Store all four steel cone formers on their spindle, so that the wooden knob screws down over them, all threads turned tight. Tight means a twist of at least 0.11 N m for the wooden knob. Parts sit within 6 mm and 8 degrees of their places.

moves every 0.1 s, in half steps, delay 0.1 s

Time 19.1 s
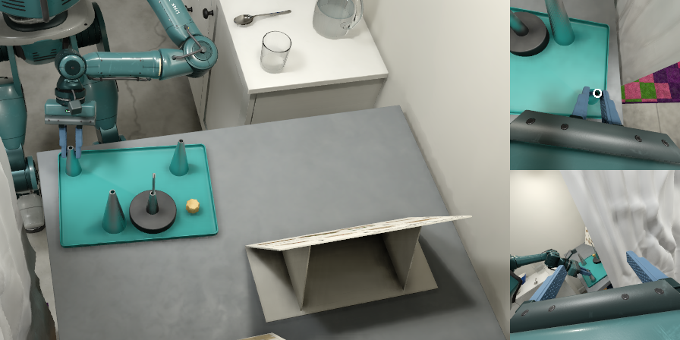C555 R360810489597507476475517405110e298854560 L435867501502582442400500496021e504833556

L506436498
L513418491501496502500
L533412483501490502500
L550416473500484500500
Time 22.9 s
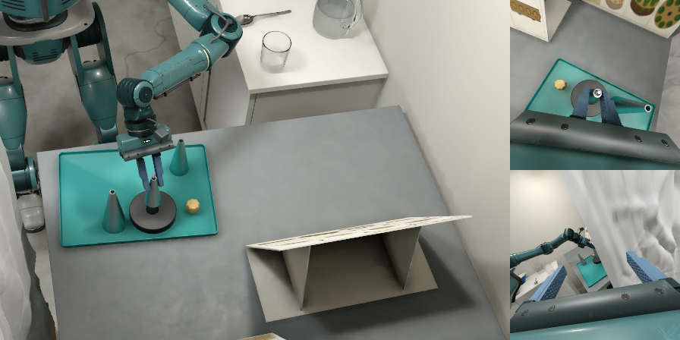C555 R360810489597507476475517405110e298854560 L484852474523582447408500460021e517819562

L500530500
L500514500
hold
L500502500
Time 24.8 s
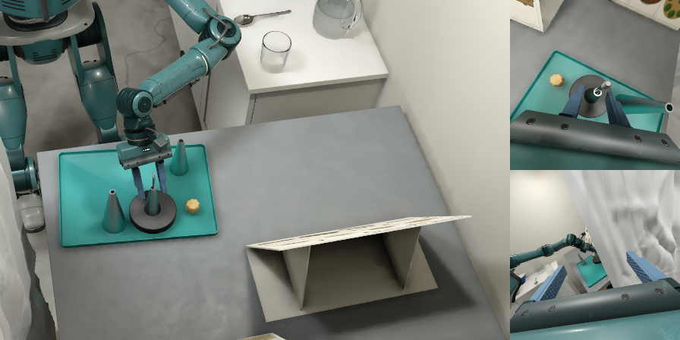C555 R360810489597507476475517405110e298854560 L484861475523582447408500460040e517823563

L487434546
L504438563500502500500
L524454577
L545476583502504499500
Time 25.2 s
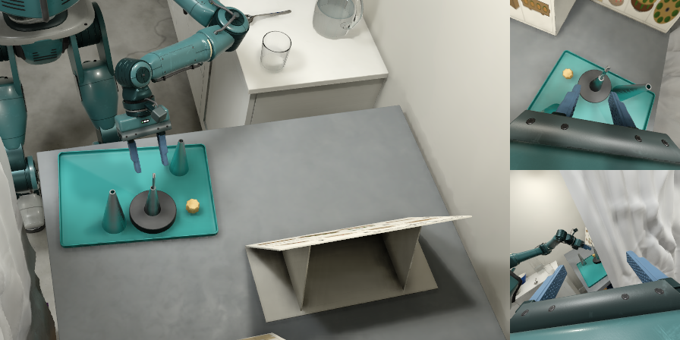C555 R360810489597507476475517405110e298854560 L483848486522582447408500461052e521819567

L556496578503504500500e550484589
L554506569501504502500e541482588
L544508557
L531506539500502500500
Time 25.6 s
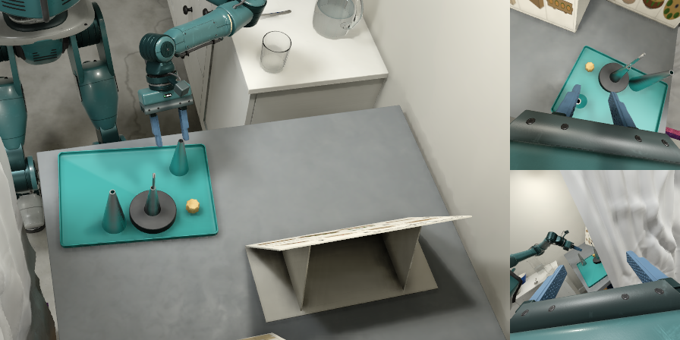C555 R360810489597507476475517405110e298854560 L494846502521582446407500463052e532815585

L521502524502502499500
L512502514
L505502506
hold
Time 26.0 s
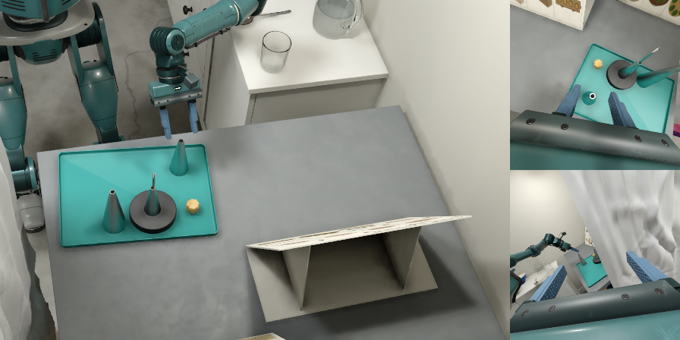C555 R360810489597507476475517405110e298854560 L498847507520582447407500464052e534814594

hold
hold
L500512500
L500528500
L500548500
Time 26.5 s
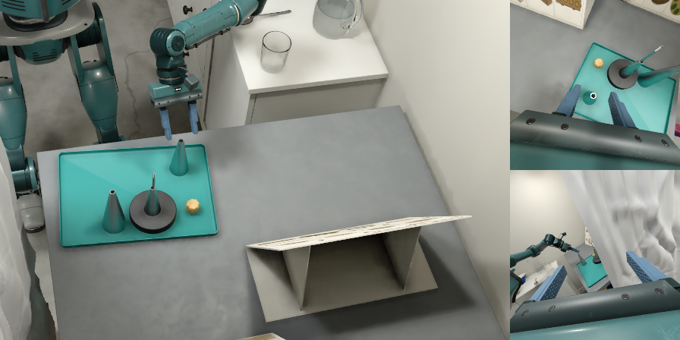C555 R360810489597507476475517405110e298854560 L498849507520582447407500464052e534814594

L501560502
L501560502
L500552500
L500538500
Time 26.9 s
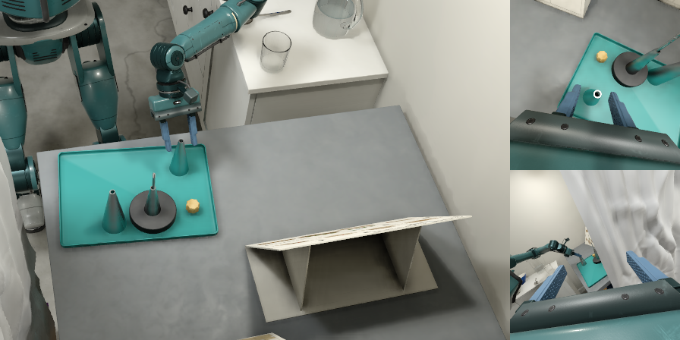C555 R360810489597507476475517405110e298854560 L498859508521582447407500464052e534818596

L498528501
L500514500
L500504500
hold
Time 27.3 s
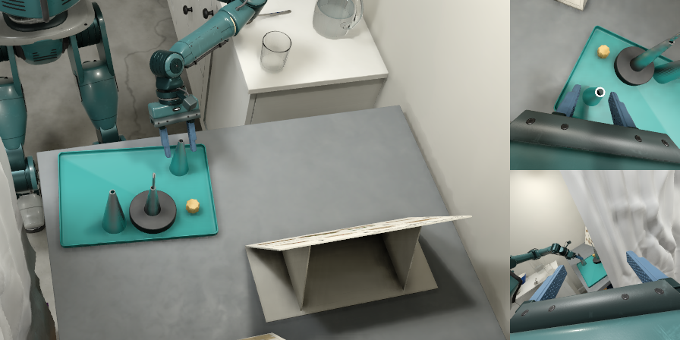C555 R360810489597507476475517405110e298854560 L498866508520582447407500464052e533821596

L500498500500500500467
hold
hold
L500500500
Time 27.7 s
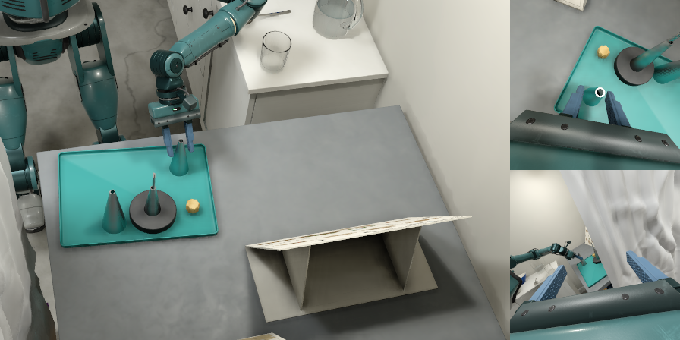C555 R360810489597507476475517405110e298854560 L498866508520582447407500464035e533821596

hold
hold
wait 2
L500482500500500500490
L500460500
